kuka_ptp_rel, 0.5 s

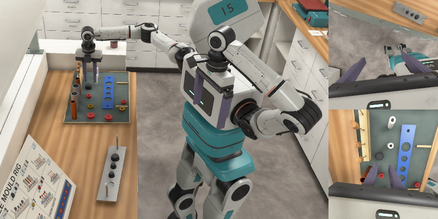R joints 66 88 -68 69 -90 88 -79, 358 -665 85, 0 1 -100, -86 50 1, 37. L joints 161 47 -104 104 -32 114 -115, 252 215 455, 0 0 -100, 0 -100 0, 128. Torso joints 398. Base. Camera 870 970 1169, -41 -69 -60, -88 47 7

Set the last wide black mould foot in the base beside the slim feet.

R: PTP_REL {A1 -1.71, A2 -4.06, A3 -0.57, A4 -10.46, A5 0.08, A6 -2.78, A7 -6.75}
